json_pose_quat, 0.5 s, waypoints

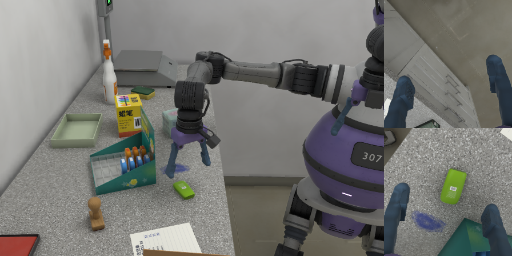R 519 -478 86, 0 0 -100, 81 -58 0, 100. L 438 -82 240, 0 0 -100, 0 100 0, 100. Camera 1213 -182 607, -82 -34 -47, -39 92 2
{"right": {"position": [0.519, -0.478, 0.086], "rotation": [0.000, -0.889, -0.457, 0.002], "gripper": 0.100}, "left": {"position": [0.438, -0.082, 0.240], "rotation": [0.000, 0.000, 1.000, 0.000], "gripper": 0.100}}

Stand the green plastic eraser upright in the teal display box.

{"right": {"position": [0.517, -0.498, 0.038], "rotation": [0.004, -0.886, -0.463, 0.000], "gripper": 0.051}}
